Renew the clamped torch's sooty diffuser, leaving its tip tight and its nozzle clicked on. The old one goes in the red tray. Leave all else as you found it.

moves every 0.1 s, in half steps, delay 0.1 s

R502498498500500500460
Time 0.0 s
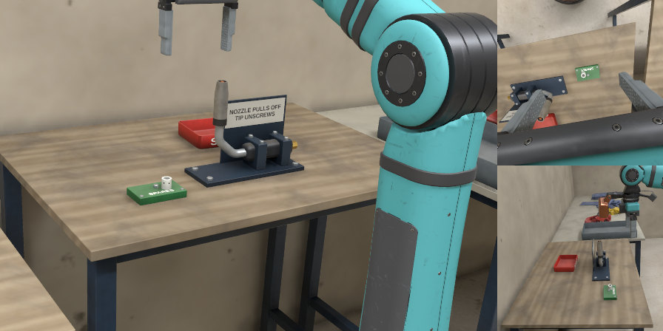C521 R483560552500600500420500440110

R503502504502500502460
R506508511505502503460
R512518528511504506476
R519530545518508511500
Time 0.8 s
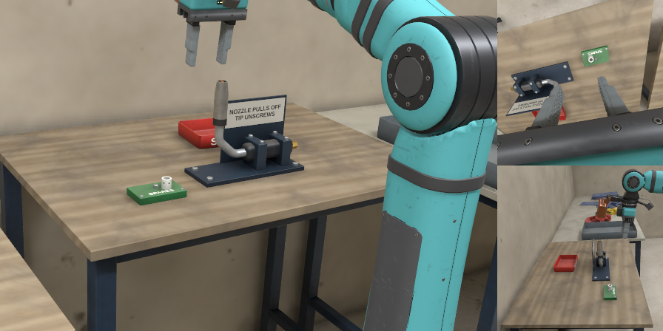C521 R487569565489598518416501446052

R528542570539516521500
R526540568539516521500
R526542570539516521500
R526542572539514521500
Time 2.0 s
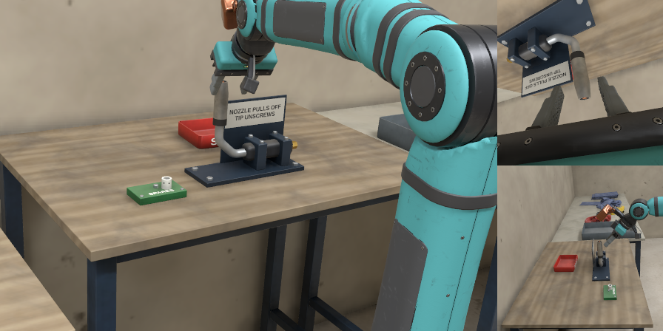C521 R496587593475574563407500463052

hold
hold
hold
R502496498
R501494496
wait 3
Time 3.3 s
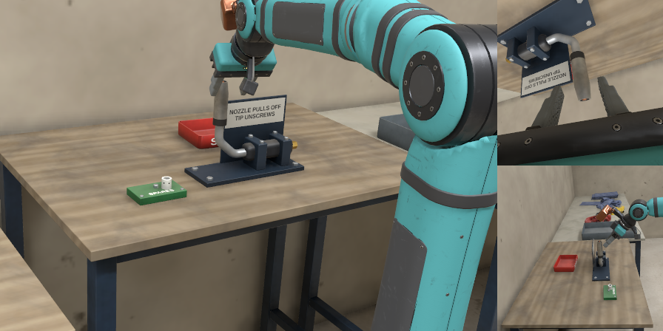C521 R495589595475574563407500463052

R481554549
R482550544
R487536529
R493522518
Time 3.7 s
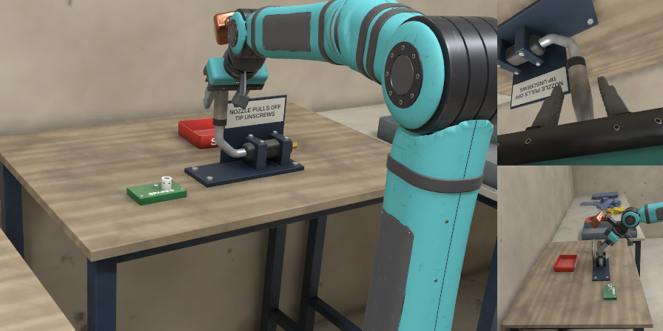C521 R492598603475574563407500463052

R497508507
hold
hold
R500498498500500500460
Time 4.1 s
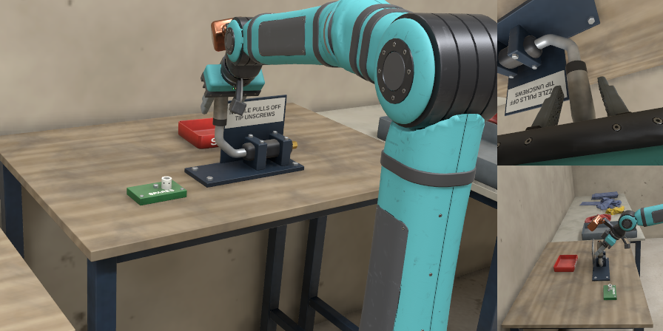C521 R492600604475574563407500463052

R500498498500500500460
R500498498500500500460
R502498500500500500472
hold
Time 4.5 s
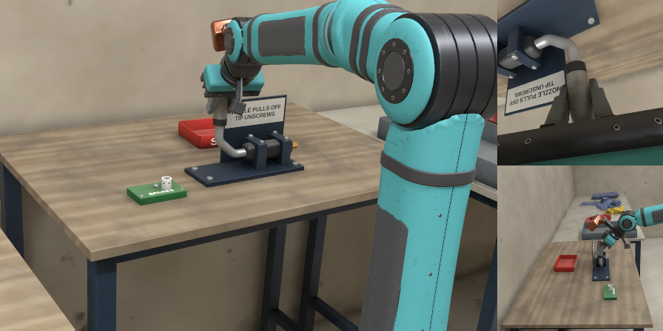C521 R491600604475574563407500463028

hold
R500492498
R500484498
R500476498
R502464498
R502438498
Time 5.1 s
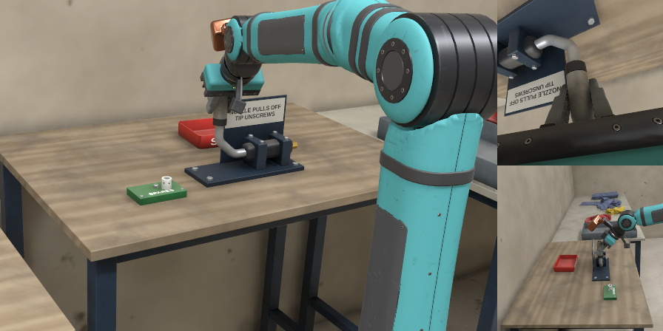C521 R491599604476575562407500463028

R502414498
R502398498
R500392498
R500404498
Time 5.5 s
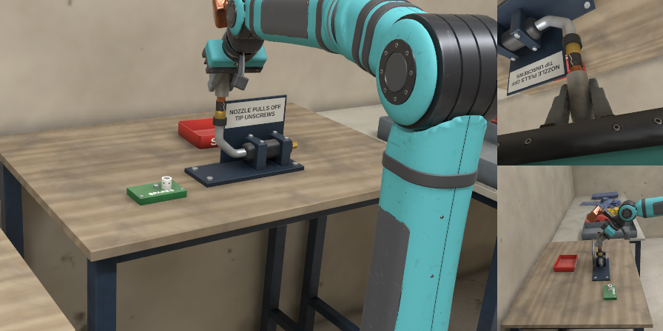C521 R492584604475574562407500463028

R500428498
R500458498
hold
R502492498
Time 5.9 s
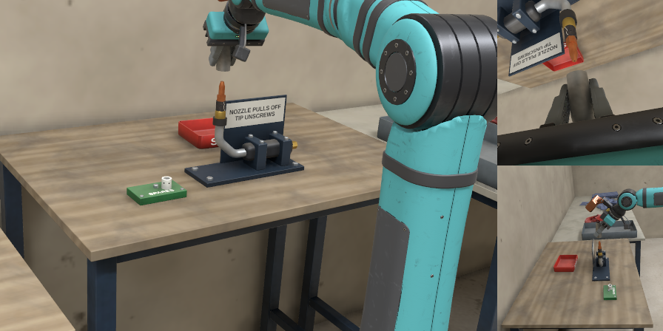C521 R491575604475574562407500463028

R502496498
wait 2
R510498488
R522504475
R540518455500502500500
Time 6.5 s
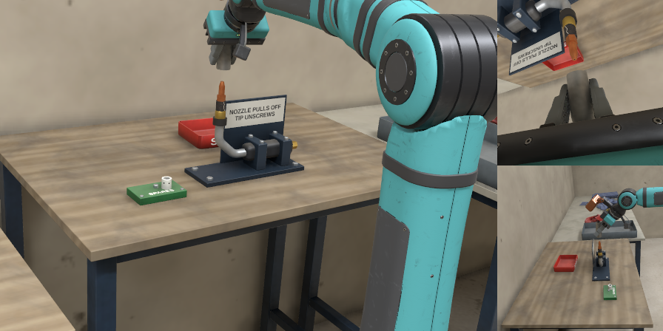C521 R492575604475574562407500463028

R556538440500504500500
R559566436500504500500
R556590440500504500500
R547608450500504500500
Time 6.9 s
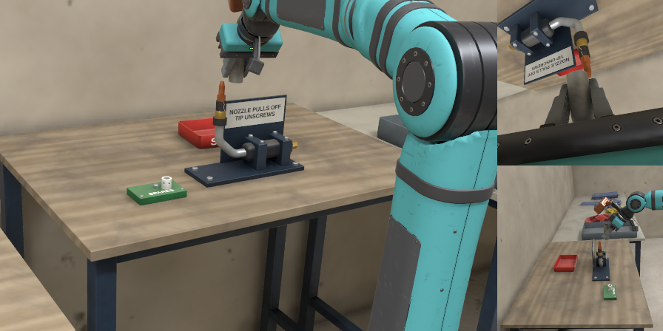C521 R501583595476574563406500465028

R539618458500506500500
R532620463
R528624468500506498500
R525624473
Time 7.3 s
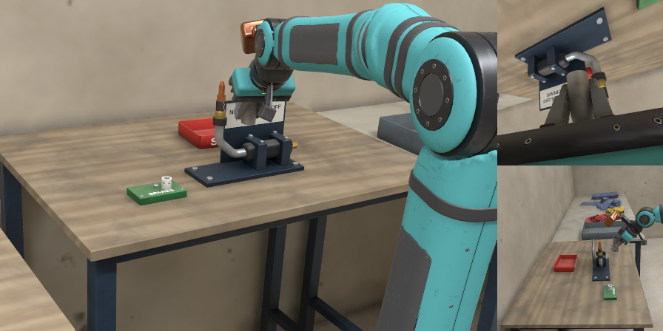C521 R507603588478573564405500467028

R522622475500504500500
R517612482500504500500
R512600488
R507574493
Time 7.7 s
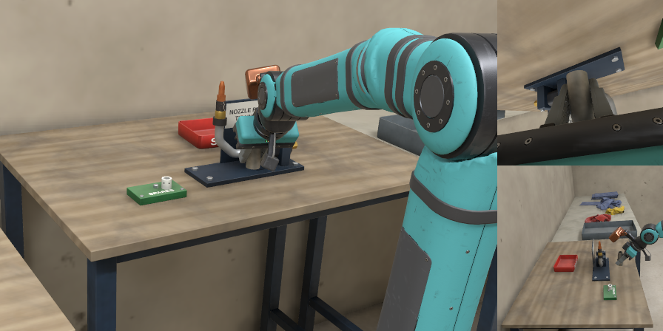C521 R510623585480574565405500470028

R503552495
R501530496
R500518498
hold
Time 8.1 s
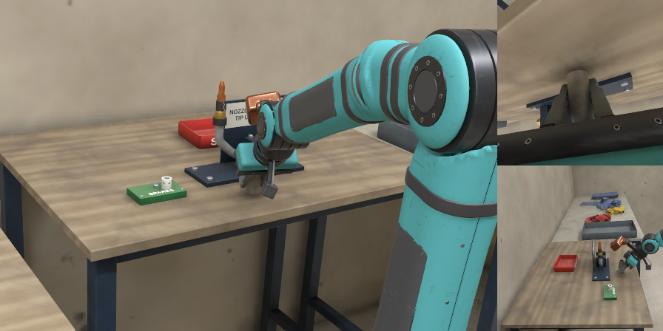C521 R511632584480574565405500470028

hold
hold
R500500498500500500524
hold
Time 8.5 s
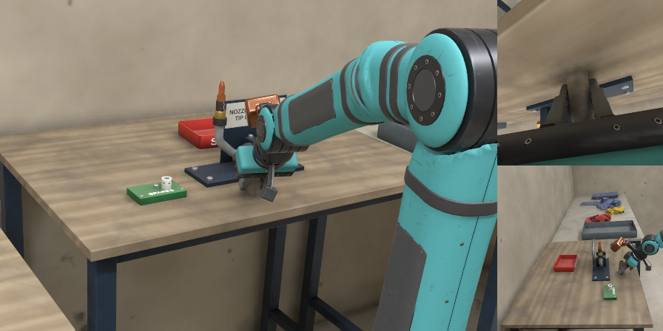C521 R511633584480574564405500470040

hold
hold
R502488498
R502472498
R502446498
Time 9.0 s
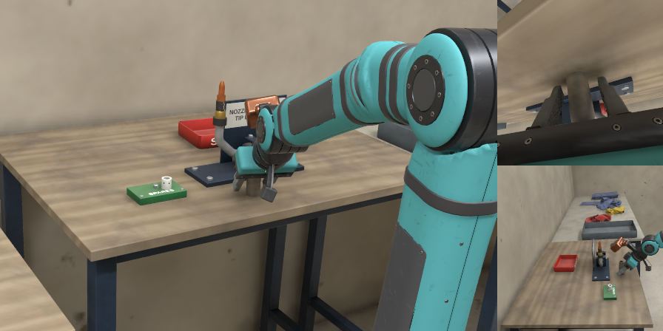C521 R511632584480574564405500470052

R502418498
R501404504493508505478
R502402512481524516500
R503404526467544529500
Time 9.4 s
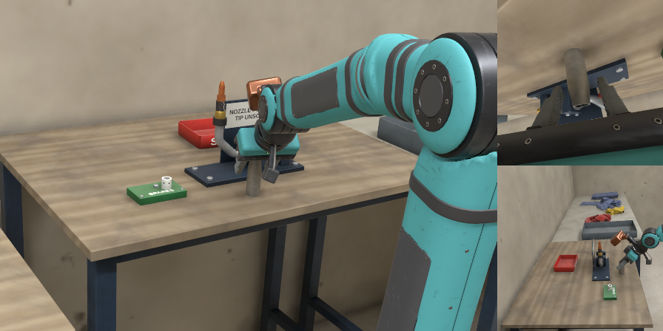C521 R511620584480575563404498472031

R504402542453566540500
R506402550445582543500
R504404554441594540500
R500406551441600534500
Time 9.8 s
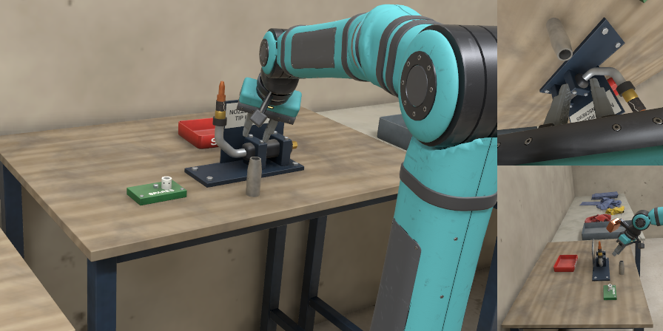C521 R512602593484588546406472522030

R491408549442604528500
R471410540445608521500
R449416530447610512500
R428428518452606505500
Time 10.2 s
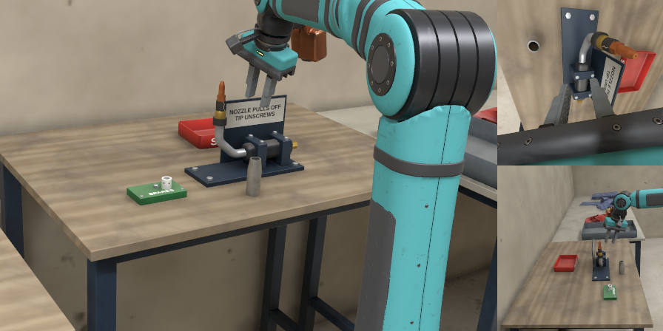C521 R508587600492597522443478579030

R414444507457596500500
R418468498467578496500
R438492494477554496500
R462506493485532497500
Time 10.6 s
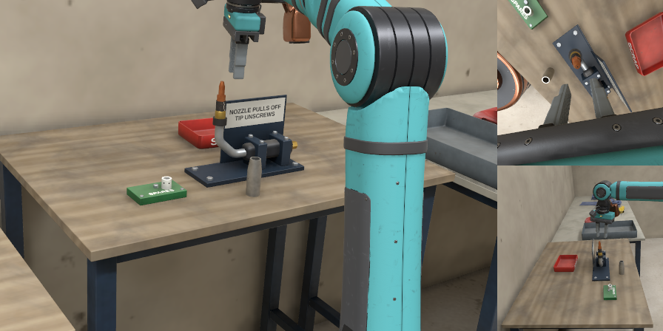C521 R496580601499600504485495599030

hold
R493504495
R497500496500502500500
hold
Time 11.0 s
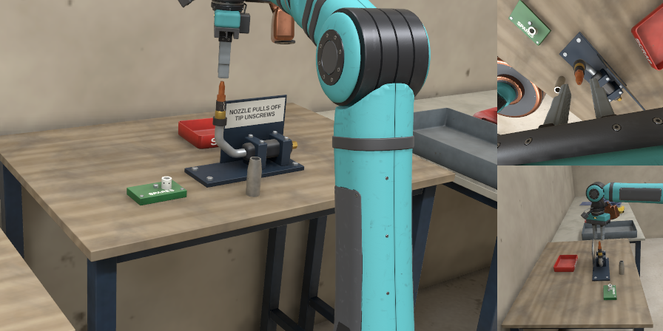C521 R493582601500600500495500600030

hold
R500514498
R500532498
R499552496500502500500
